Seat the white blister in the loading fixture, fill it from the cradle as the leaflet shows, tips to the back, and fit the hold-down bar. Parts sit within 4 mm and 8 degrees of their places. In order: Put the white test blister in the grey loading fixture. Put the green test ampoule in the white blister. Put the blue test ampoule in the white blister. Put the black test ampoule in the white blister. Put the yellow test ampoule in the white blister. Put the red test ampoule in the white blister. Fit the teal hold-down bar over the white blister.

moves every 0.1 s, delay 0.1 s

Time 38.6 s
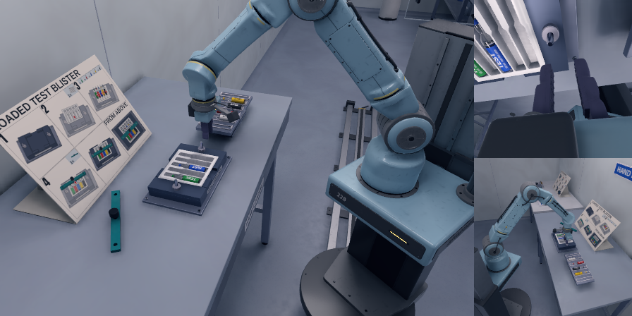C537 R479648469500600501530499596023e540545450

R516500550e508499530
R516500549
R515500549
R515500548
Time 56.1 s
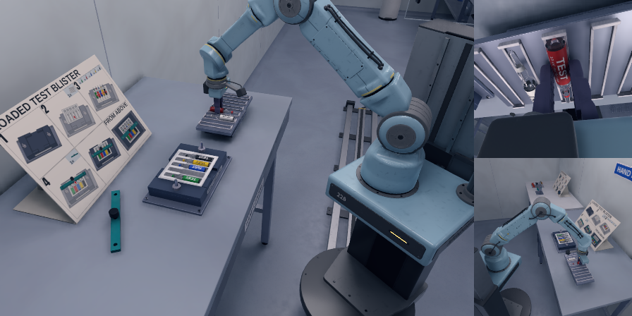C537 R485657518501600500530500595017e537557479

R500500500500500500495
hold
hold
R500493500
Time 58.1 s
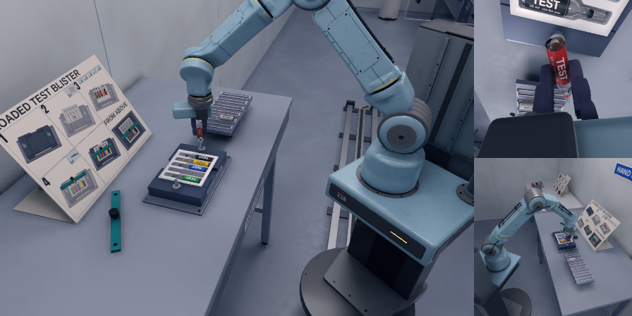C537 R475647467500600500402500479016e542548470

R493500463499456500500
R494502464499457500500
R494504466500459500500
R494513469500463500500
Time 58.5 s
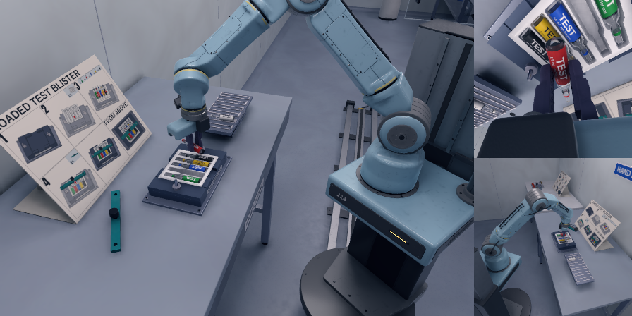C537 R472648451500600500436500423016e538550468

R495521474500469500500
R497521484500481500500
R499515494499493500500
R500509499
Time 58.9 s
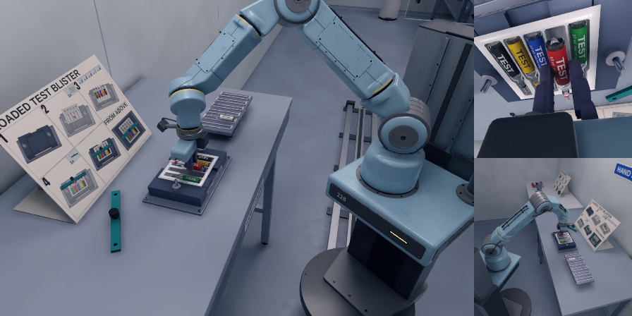C537 R471655442501600500470500405017e532556466

hold
hold
hold
R499503500501500501500
R499505500501499501500
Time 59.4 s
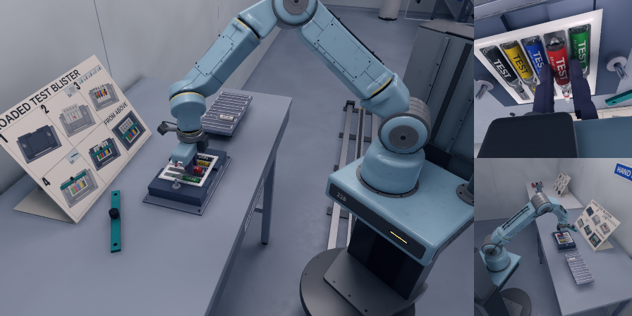C537 R471657442501600499470500405017e531557466

R499506500
R500504500
R500502500
hold
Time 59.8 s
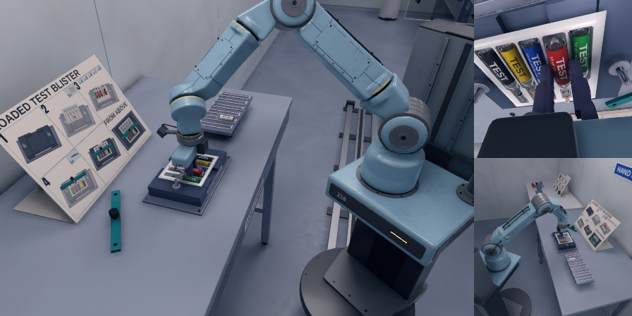C537 R470659442500600500471500404017e530558466

hold
hold
R500500500500500500510
R500500500500500500506
hold
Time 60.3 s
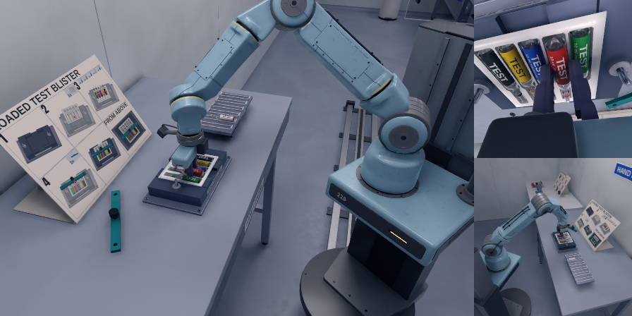C537 R470659442500600500471500404019e530558466

hold
R500499500
R500493500e502498503
R498485498
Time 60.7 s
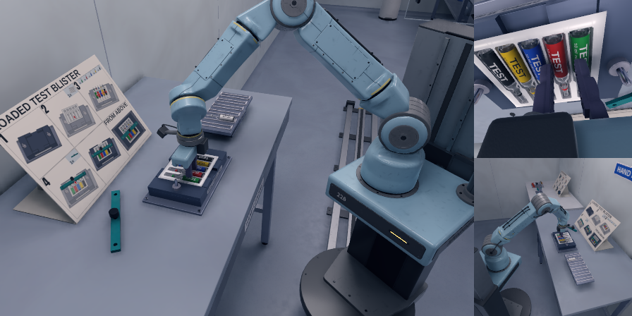C537 R470659442500600500471500404023e530558466

R489476492501501501500
R477473484502502503509
R467478477502503506500
R460486473502504507500
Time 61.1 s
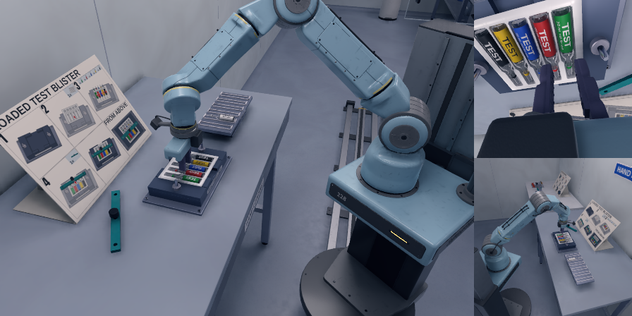C537 R465650438498600502469501405024e531556463

R456493470502504507500
R456498470502504507500
R457502471503504508500
R457506471503503508500
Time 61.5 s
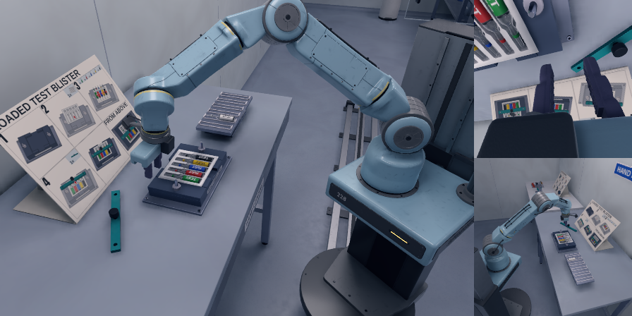C537 R447646426488599505463500407032e523563451

R458512472503503507500
R462519474503503506500
R472524481502502505500
R483525489501501504500
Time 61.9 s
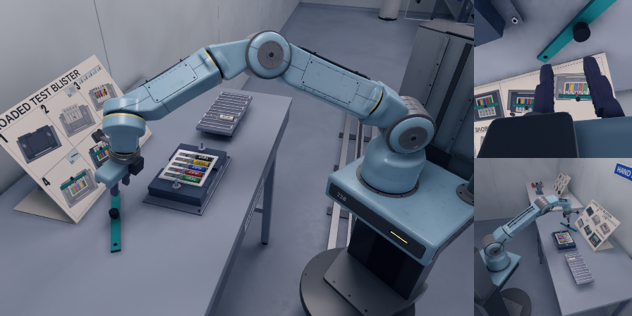C537 R429651414478597510459500409032e514578437

R491520496
R497514498
R499508500
hold
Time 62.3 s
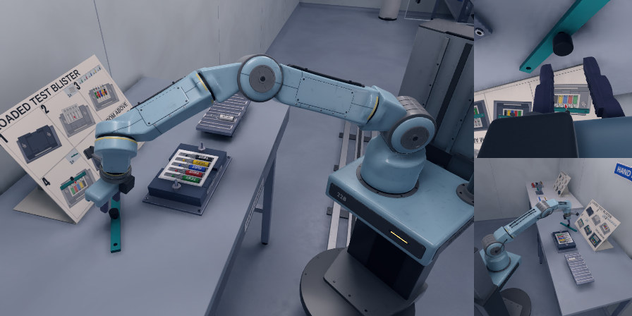C537 R424659411475596511458500409032e510587433

hold
hold
hold
hold
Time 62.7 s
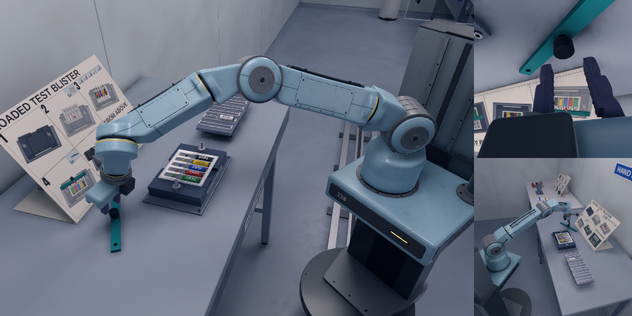C537 R424660411475596511458500409032e510587433

hold
hold
hold
hold
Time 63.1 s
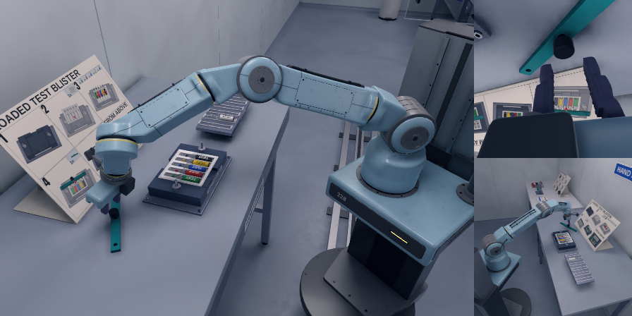C537 R424660411475596511458500409032e510587433

hold
hold
hold
hold
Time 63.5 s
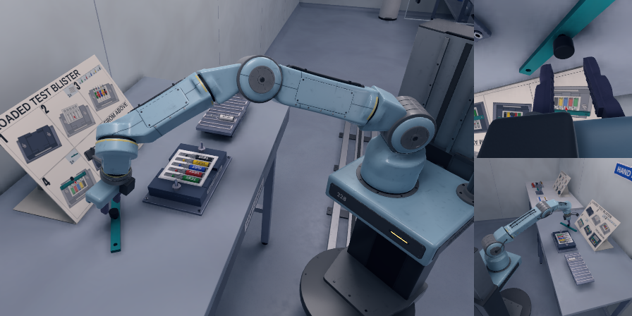C537 R424660411475596511458500409032e510587433

hold
hold
hold
hold
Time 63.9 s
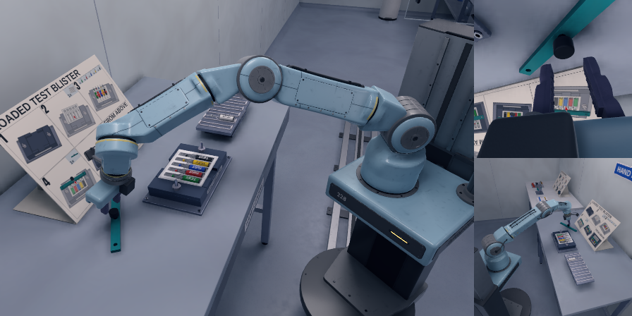C537 R424660411475596511458500409032e510587433

hold
hold
hold
hold
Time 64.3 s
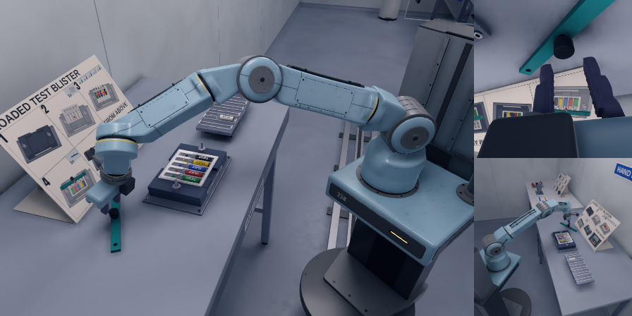C537 R424660411475596511458500409032e510587433

hold
hold
hold
hold
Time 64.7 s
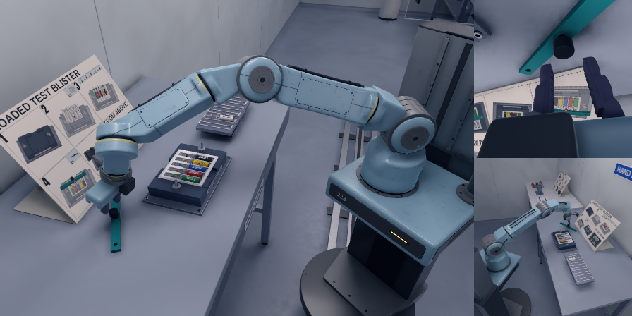C537 R424660411475596511458500409032e510587433

R500506500
R500513500
R500516500
R500515500
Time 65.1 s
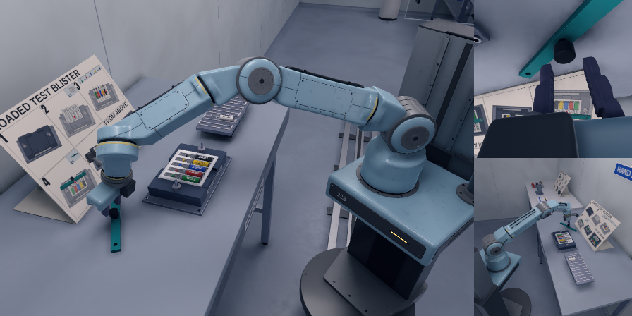C537 R424662411475596511458500409032e510588433

R500512500
R500507500
R500503499
R499501498
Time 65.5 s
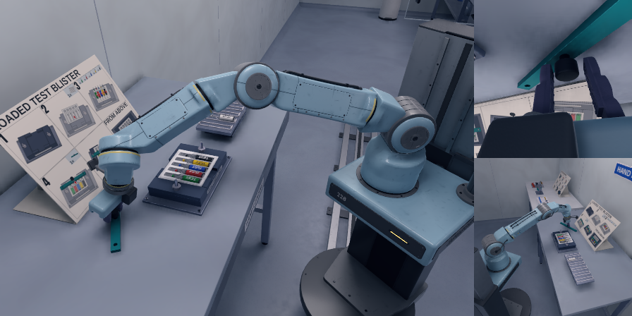C537 R424667411475596511458500409032e509591432

hold
hold
hold
R500500500501500500485
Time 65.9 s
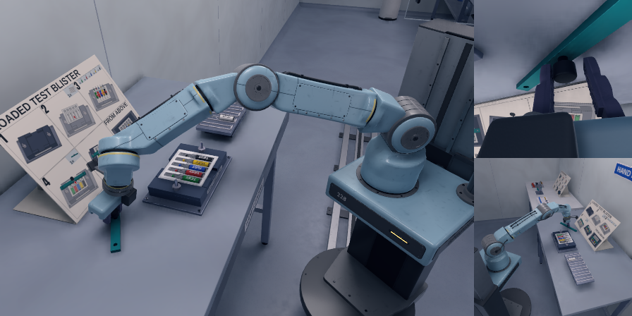C537 R424668410475596511458500409032e509591432

hold
hold
hold
hold
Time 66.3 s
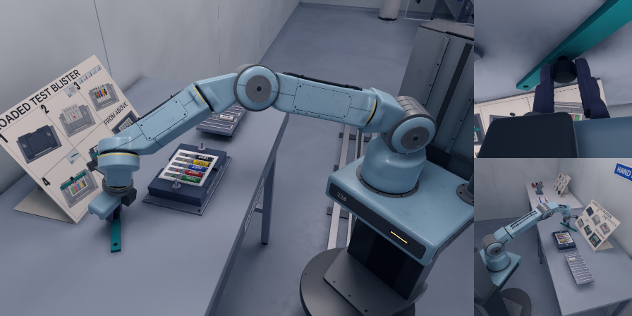C537 R424668410475596512458501409023e509591432

R500500500499500500492
hold
hold
hold
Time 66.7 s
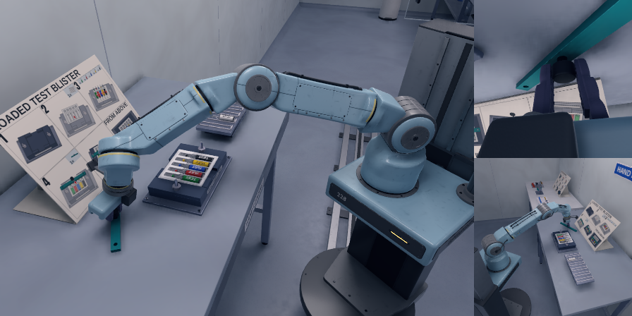C537 R424668410475596512458500409022e509591432

hold
R500492500
R501481501500501500500
R503465503e506481505
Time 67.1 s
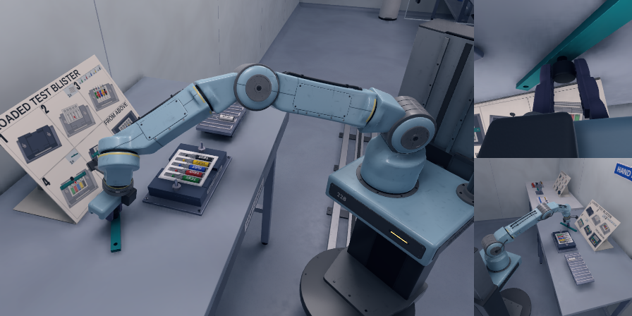C537 R424667410475596512458500409022e509591432

R507454505500502500500
R516453514500506500500
R526461521500509500500
R535477530500512499500
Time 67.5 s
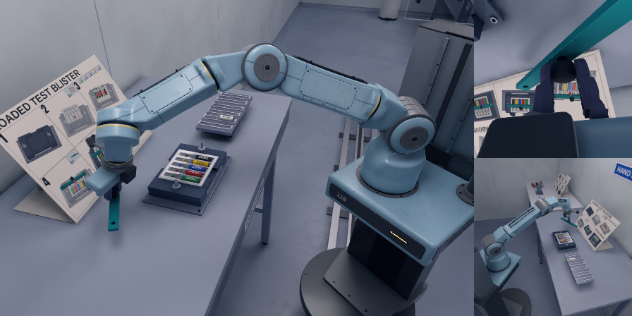C537 R428649413475596513454500411022e514578435

R541490534500515499500
R543498536500516500500
R544500537500516500500
R544500537500516499500
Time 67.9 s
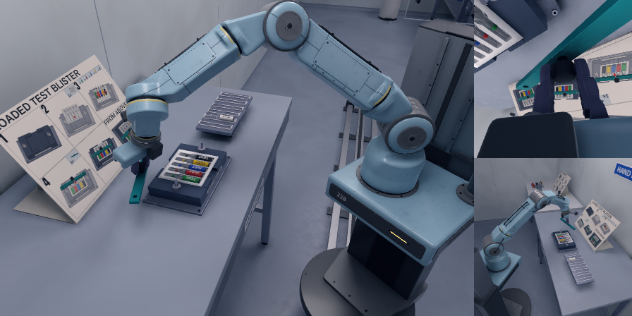C537 R444643427479596518436500423022e525560444

R542500536500515499500e525475517
R540503534500514499500
R535506530500512500500
R524509519500509500500
